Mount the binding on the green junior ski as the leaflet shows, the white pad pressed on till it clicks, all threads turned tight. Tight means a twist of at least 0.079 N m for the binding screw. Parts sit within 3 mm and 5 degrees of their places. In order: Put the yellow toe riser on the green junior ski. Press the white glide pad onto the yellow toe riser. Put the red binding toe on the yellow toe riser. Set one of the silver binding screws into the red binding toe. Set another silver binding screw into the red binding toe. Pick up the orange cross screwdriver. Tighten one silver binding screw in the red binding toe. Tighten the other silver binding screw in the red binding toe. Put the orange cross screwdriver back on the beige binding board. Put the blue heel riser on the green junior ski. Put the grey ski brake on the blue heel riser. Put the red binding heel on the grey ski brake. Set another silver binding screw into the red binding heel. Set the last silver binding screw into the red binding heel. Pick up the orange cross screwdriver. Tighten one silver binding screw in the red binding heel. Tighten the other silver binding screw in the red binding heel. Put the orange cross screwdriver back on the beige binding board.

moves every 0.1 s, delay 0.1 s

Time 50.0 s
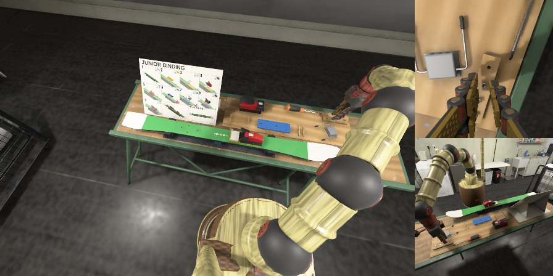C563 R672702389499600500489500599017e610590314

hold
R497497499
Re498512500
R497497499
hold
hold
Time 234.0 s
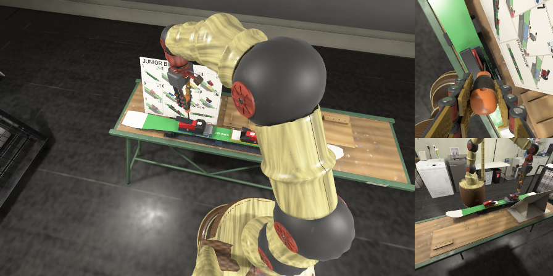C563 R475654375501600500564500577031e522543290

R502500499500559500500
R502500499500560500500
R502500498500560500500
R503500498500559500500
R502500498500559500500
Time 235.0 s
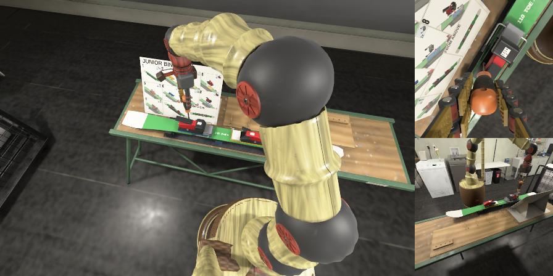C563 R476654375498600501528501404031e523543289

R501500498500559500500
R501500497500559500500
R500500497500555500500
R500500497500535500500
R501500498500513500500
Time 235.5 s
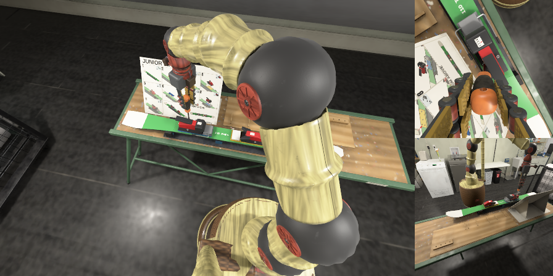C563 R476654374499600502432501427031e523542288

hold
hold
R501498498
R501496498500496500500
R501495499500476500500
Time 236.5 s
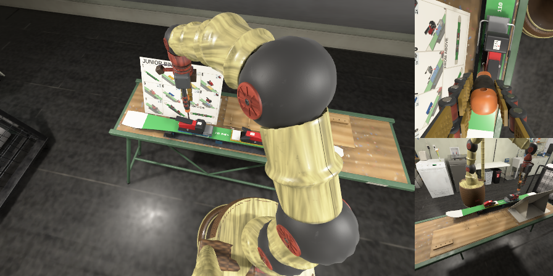C563 R476654374498600501509501400031e523542288

R501498500500441500500
R500498499500442500500
R500498499500442500500
R500497499500441500500
R500498499500441501500
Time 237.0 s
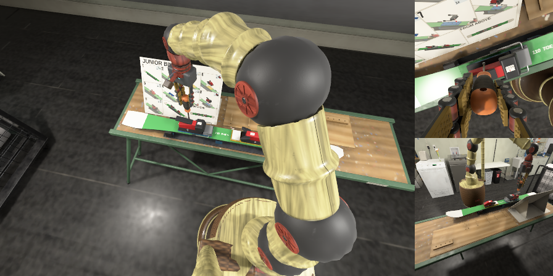C563 R476654375499600499592500461031e523543289

R500498499500441501500
R500498499500442500500
R500497498501442500500
R500498498501441500500
R500498497500441500500
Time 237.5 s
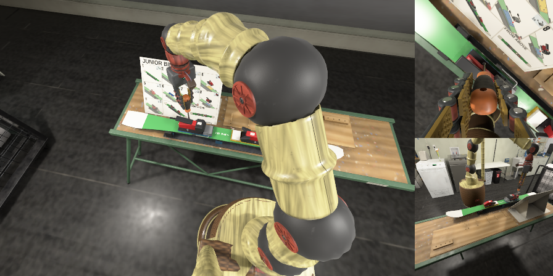C563 R476654375500600499577500564031e522543290

R501498497500442500500
R501498498500442500500
R501498498500441500500
R501498498500441500500
R502498498500442500500
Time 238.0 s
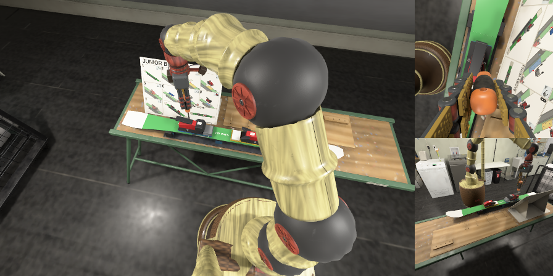C563 R475654374501600501479500598031e522543289

R502498497500446500500
R501500498500465500500
R501502498500491500500
R501502499500522501500
R501500500500546500500
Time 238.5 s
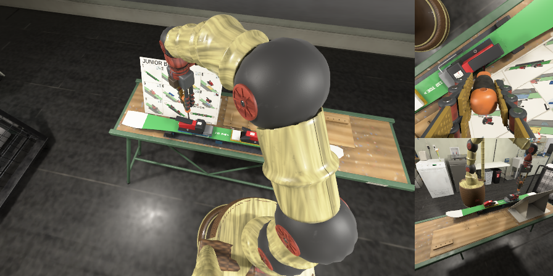C563 R475654374501600501430500571031e522543289

R500500500500557500500
R500500500500559500500
R501500499500559500500
R502500499501560500500
R502500499501560500500
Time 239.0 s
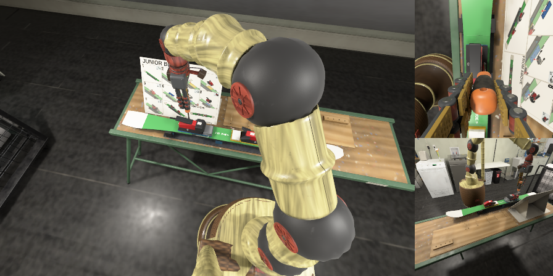C563 R475654375501600500525500597031e522544290

R502500500500560501500
R502500500500559501500
R502500499500559500500
R502500499500560500500
R502500498501560500500
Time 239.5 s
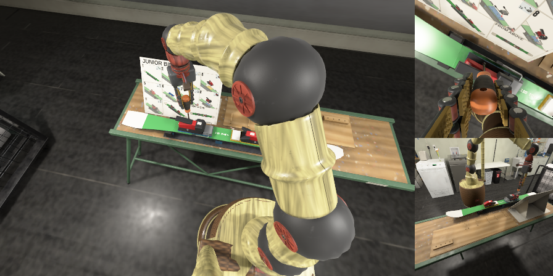C563 R476655375500600499597500523031e522544290

R502500498501559500500
R502500498500559500500
R502500498500560500500
R502500497500560500500
R502500497501559500500
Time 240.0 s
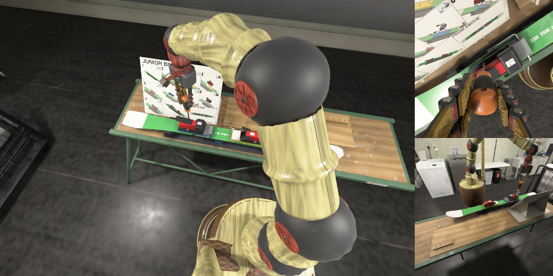C563 R476655375499600500565501424031e523543290

R502500497500559500500
R501500497500560500500
R501500497500560500500
R500500497500559500500
R500500498500555500500
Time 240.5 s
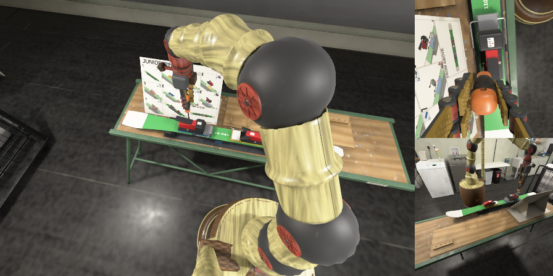C563 R476655374498600502463501407031e523543288

R500498498500535500500
R501496498500509500500
R502495499500478500500
R502496499500455500500
R501497499500444501500
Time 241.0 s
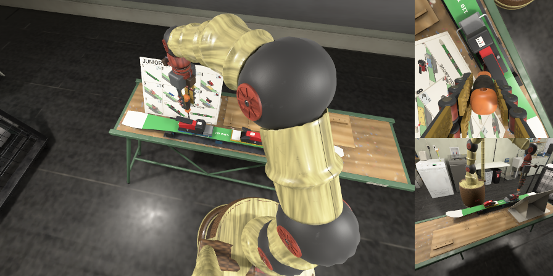C563 R477654374499600502447501415031e523542288

R501498499500442501500
R501498500500441500500
R501498500500441500500
R500498500500442500500
R500498500500442500500
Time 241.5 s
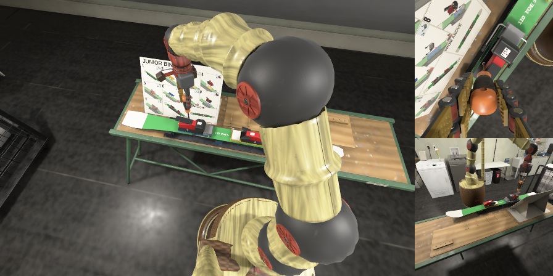C563 R476654375498600500550501413031e523543289

R500498499500441500500
R500498499500441500500
R500498499500442500500
R500497499500442501500
R500497498500441501500
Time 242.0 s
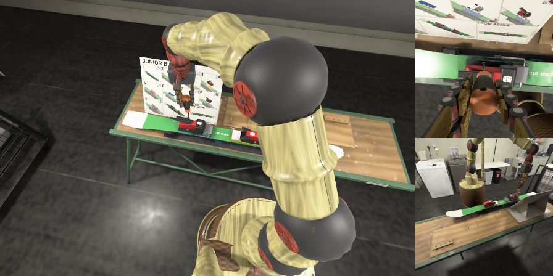C563 R476654375500600499600500504031e522543290

R501498498500441500500
R501498498501441500500
R500498498500442500500
R500498498500442500500
R500498498500441500500
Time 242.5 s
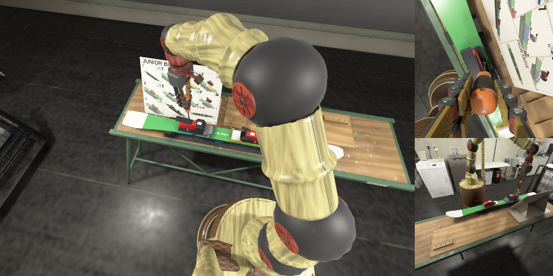C563 R476654375501600499553500585031e522543290

R501498498500441500500
R502498497500442500500
R502498497500442501500
R502498497500445501500
R502498498500465500500
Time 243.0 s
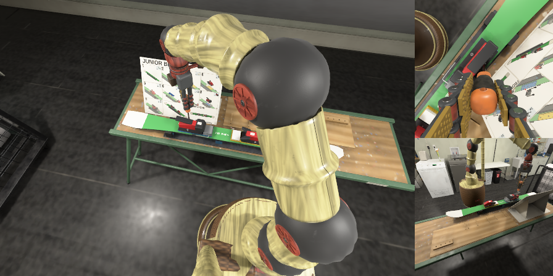C563 R476654374501600501449500586031e522543289

hold
R500498499500498500500
hold
hold
R501500499
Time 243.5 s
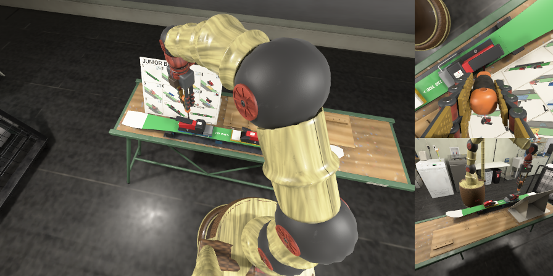C563 R476654374501600501425500566031e522543288

R501502499500504500500
R501501499500524500500
R501500499500546500500
R501500499500556500500
R501500500500558500500
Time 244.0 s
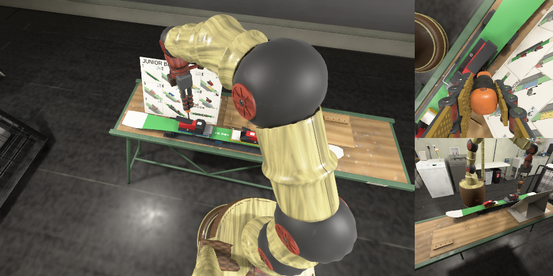C563 R475655374501600501462500592031e522543289

R501500500500559500500
R502500499500559500500
R502500499501559500500
R502500499500559500500
R502500499500559500500
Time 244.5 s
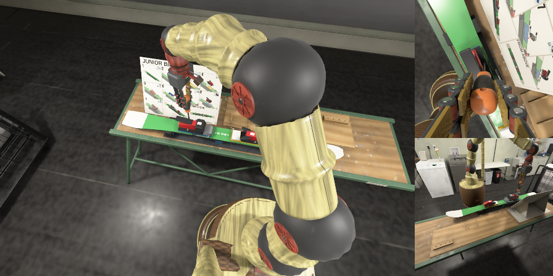C563 R475655375501600500564500577031e522544290

R502500499500559500500
R502500499500559500500
R502500498500559500500
R502500498500559500500
R502500498500559500500
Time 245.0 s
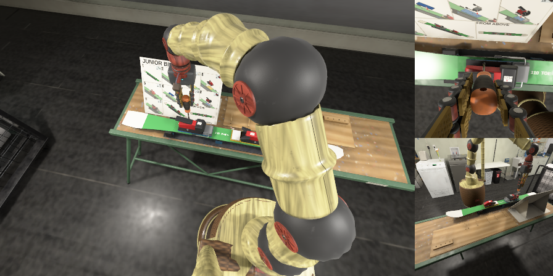C563 R476655375499600499598501479031e522544290

R502500498500559500500
R502500497501559500500
R502500497501559500500
R501500497500558500500
R501500498500558500500
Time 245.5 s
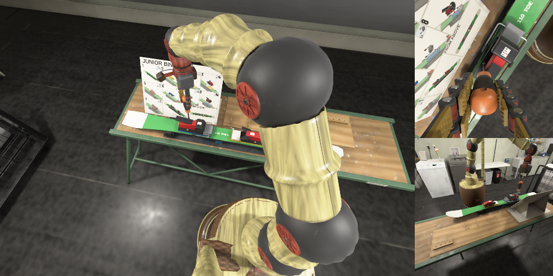C563 R476655375498600501527501404031e523543289

R501500497500559500500
R501500497500559500500
R500500497500555500500
R500498498500535500500
R501496498500509500500
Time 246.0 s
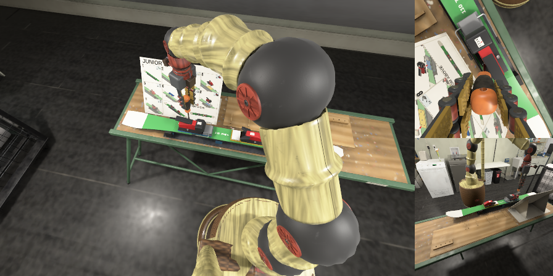C563 R476655374499600502432500427031e523543288

R501495499500478500500
R502496499500454500500
R502497499500444500500
R501498499500442501500
R500498500500442501500
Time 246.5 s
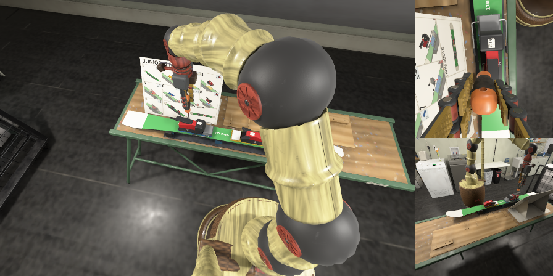C563 R477654374499600501487501401031e523542288

R500498500500442500500
R500498500500441500500
R500498500500441500500
R501498499500442500500
R501498499500442500500
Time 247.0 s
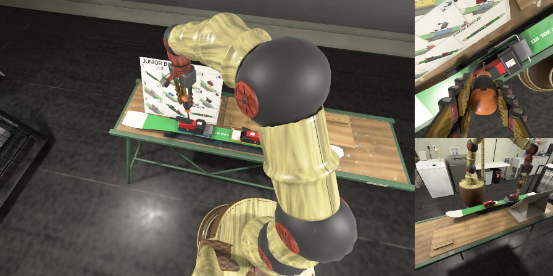C563 R476654375499600499582501442031e523543289

R500498498500441501500
R500498498500441501500
R500497499500441500500
R500497499501441500500
R500498498501442500500
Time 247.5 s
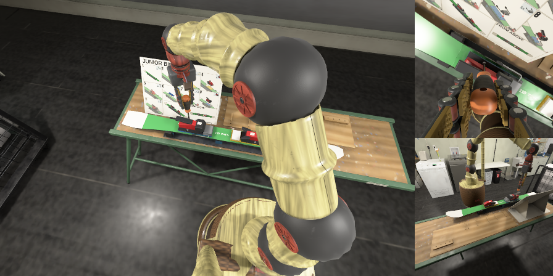C563 R476654375500600499589500546031e522544290

R500498497500442500500
R501498498500442500500
R501498498500441500500
R501498498500441500500
R501498497500441500500
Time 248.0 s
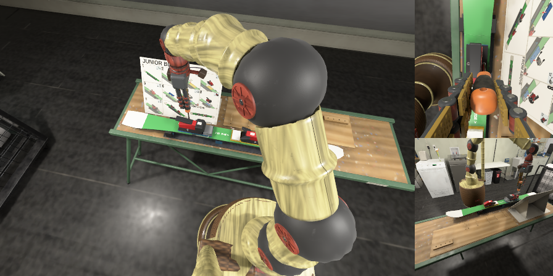C563 R475654374501600500501500600031e522543289

R502498497500442500500
R502498498500446500500
R501500498500466500500
R501502499500491501500
R501502499500522501500
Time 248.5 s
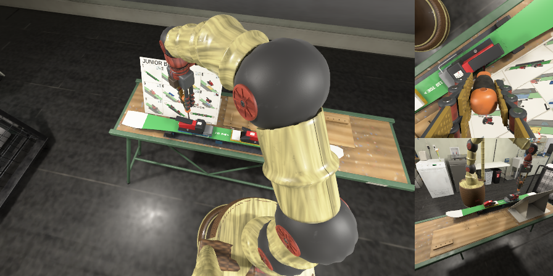C563 R476654374501600501427500568031e522543288

R501500499500546500500
R500500500500557500500
R500500500500559500500
R501500500500559500500
R502500499500560500500
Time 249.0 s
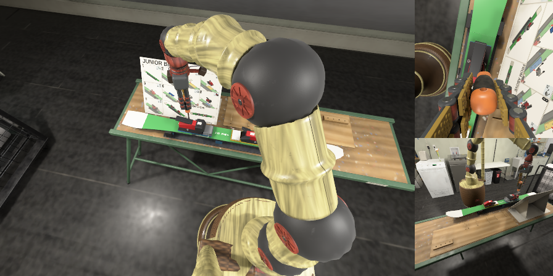C563 R475655375501600500493500600031e522544290

R502500499501560501500
R502500499500560500500
R502500500500559500500
R502500499500559500500
R502500499500560500500
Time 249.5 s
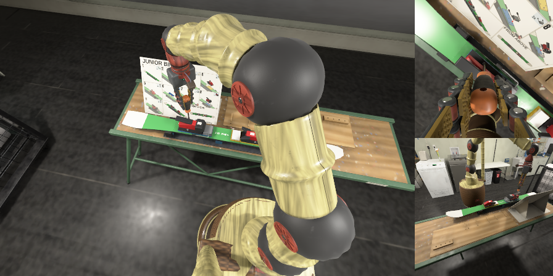C563 R476655375500600499585500553031e522544291

R502500498501560500500
R502500498501560500500
R502500498500559500500
R502500498500559500500
R502500498500560500500
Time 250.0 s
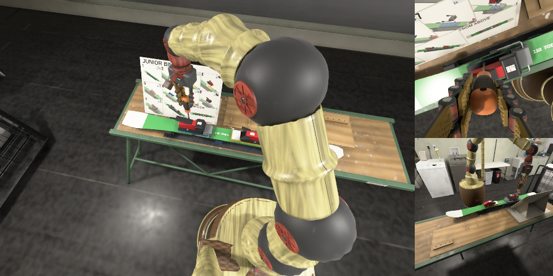C563 R476655375499600499586501449031e523544290

R502500497501560500500
R502500497501559500500
R501500497500559500500
R501500498500560500500
R500500498500560500500
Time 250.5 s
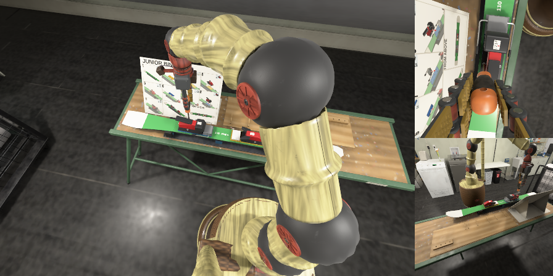C563 R476655375498600501485501401031e523543289

R500500497500555500500
R500500497500535500500
R501500498500514500500
hold
hold
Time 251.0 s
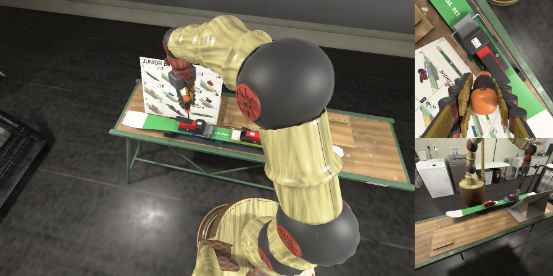C563 R476655374499600502429501430031e523543288

R501498498
R501496498500496500500
R501495498500476500500
R502496499500455500500
R502497499500444501500
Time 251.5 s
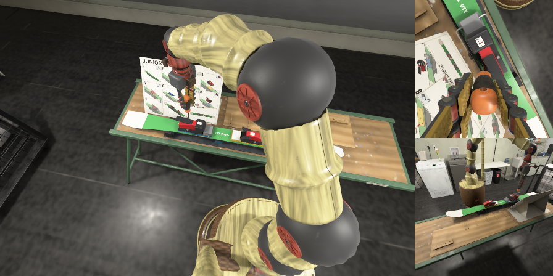C563 R476655374499600501447501415031e523542288

R501498500500442501500
R501498500500441500500
R500498500500441500500
R500497500500442500500
R500498500500442500500
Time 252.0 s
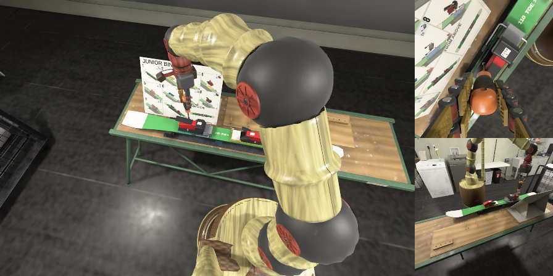C563 R476654375498600500550501413031e523543289

R500498499500441500500
R500498499500441500500
R500498499500442501500
R501498498500442501500
R501498498500441500500
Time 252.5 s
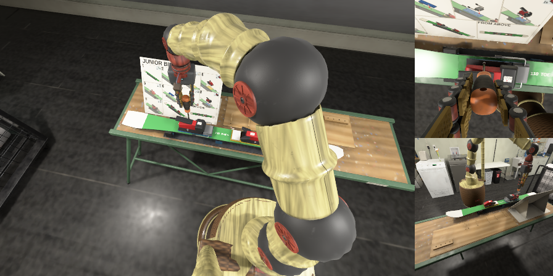C563 R476654375499600499600501493031e523544290

R500498498501441500500
R499498498500441500500
R500498498500442500500
R501498498500442500500
R501498498500441501500
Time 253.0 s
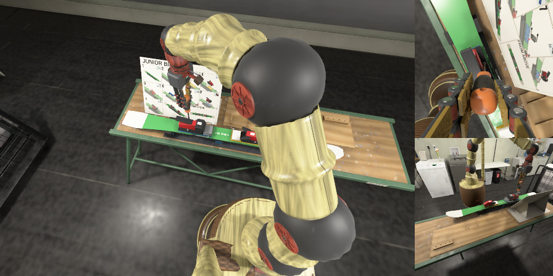C563 R475655374501600499543500590031e522544290

R501497498500441501500
R502498498500442500500
R502498497501442500500
R501499497501445500500
R501500498500465500500
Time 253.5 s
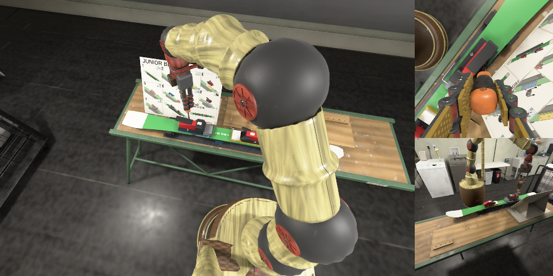C563 R476654374501600501441500581031e522543289

R501502499500491500500
R501501500500521500500
R501500499500544500500
R501500499500555500500
R501500499500557500500
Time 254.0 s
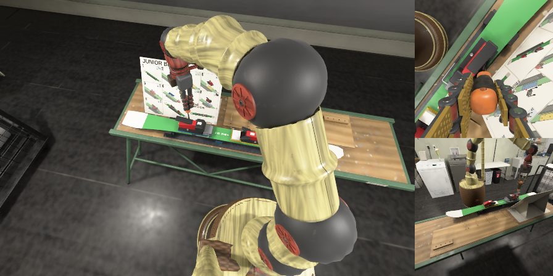C563 R475655374501600501460500591031e522543289

R501500500500558500500
R501500500500558500500
R502500499500557500500
R502500499501557500500
R502500499501557500500
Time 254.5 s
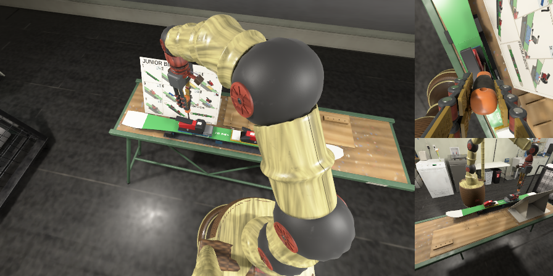C563 R475655375501600499559500581031e522544290

R502500499500558500500
R502500499500558500500
R502500499500557500500
R503500498500557500500
R502500498501554500500
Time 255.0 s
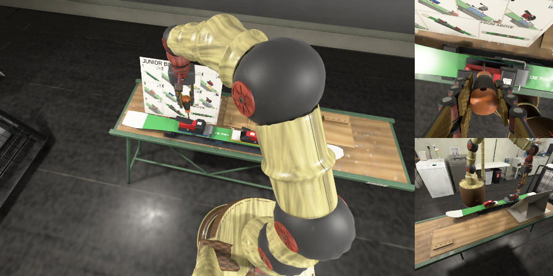C563 R476655375499600499599500490031e522544291

R502500498501535500500
R501500498500514500500
hold
R501500498500503500500
hold
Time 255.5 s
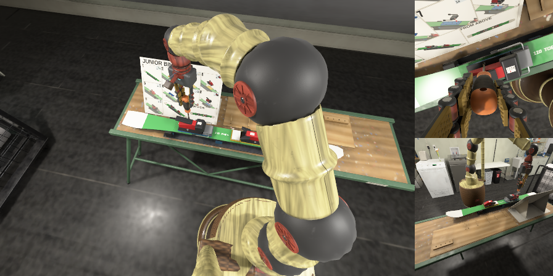C563 R476655375499600499588501452031e522544290

hold
R501496498500499500500
R501491498500495500500
R501484500500489500500
R502477501500483500500
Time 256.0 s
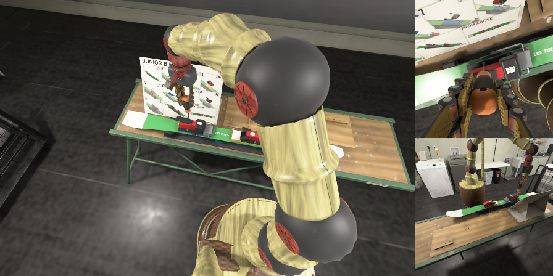C563 R476654375499600499590501456031e523543289

R502475501500474500500
R501473501500465500500
R500473498500456500500
R499475493500449500500
R497476487501445500500
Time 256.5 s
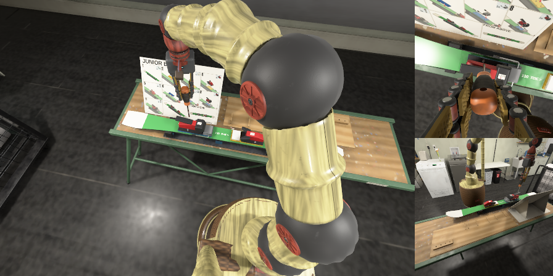C563 R476641375500600499598500517031e524541287

R497479482500444500500
R497486477500444500500
R496494476499445500500
R496501478499451500500
R497506483499458500500
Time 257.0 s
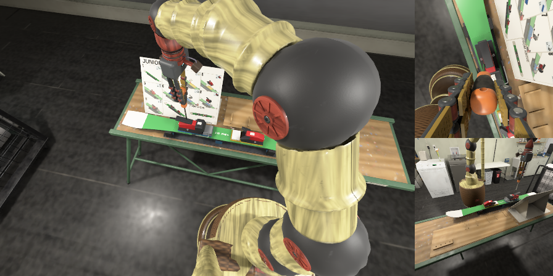C563 R474634365501600500537500593031e526537279

R498511489500469500500
R500515493500480500500
R501520497500490501500
R502524499
R502522500
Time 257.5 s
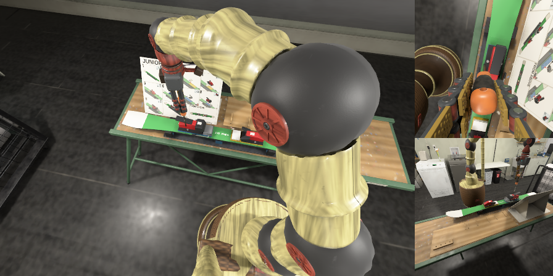C563 R473642362501600500496500600031e525537278

R501516500
R501508499
R501502499
hold
hold
R501499499500494500500
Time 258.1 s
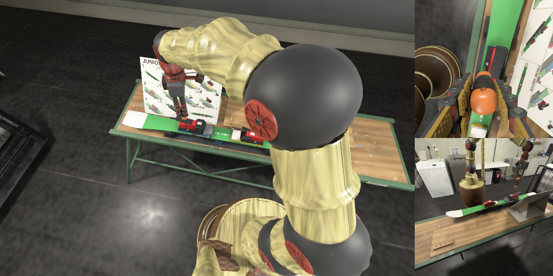C563 R473650362501600500496500600031e524539280

R501499501500488500500
R502500502500483500500
R502500503500480500500
R502500502501481500500
R502500501501486500500
